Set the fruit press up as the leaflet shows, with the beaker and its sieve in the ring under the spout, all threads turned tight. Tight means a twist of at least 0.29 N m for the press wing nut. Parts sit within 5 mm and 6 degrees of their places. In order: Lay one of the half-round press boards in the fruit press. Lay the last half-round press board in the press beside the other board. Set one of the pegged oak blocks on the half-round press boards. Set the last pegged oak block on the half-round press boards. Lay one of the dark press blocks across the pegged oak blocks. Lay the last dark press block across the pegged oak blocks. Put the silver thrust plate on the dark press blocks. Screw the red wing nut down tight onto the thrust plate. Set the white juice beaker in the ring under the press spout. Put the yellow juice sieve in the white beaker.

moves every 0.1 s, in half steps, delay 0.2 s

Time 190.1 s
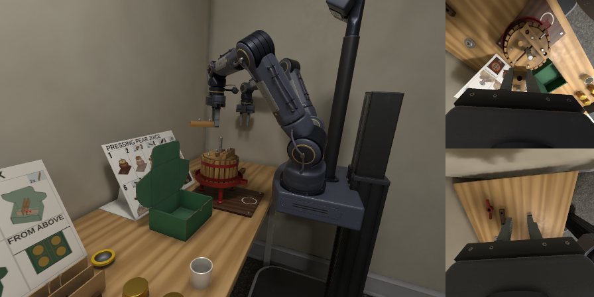C514 R535560621500600500593500462032e579473565 L495544507500600500544500410025e522474436

R426602474501502502500 L513564525501426502500
R427600476501504502500 L514554515500434500500
R430600476501506502500 L510544508500454500500
R439596480501506502500 L504530502500476500500
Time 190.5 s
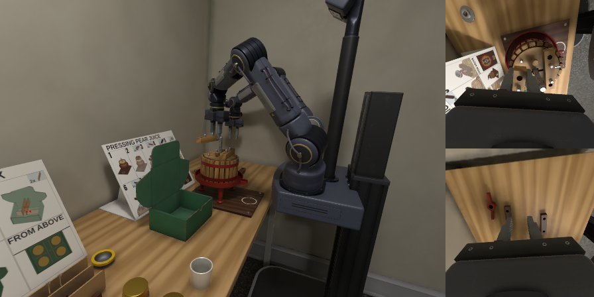C514 R519584616500600500592500461032e562486568 L497560515500600500585500448025e520476445

R457590485 L503514498
R476584492501502502500 L503502498
R490566495
R496548498
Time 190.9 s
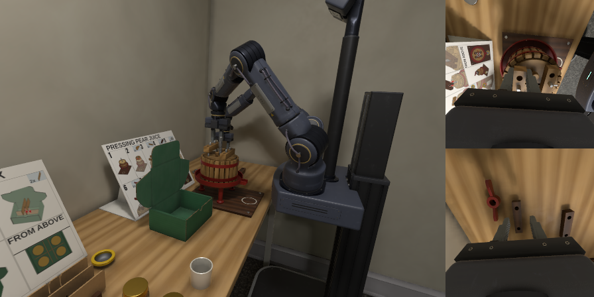C514 R507605613501600500591500458043e551500570 L498566516500600500593500462025e520477447

R499524498
R502506499500500500500
hold
hold
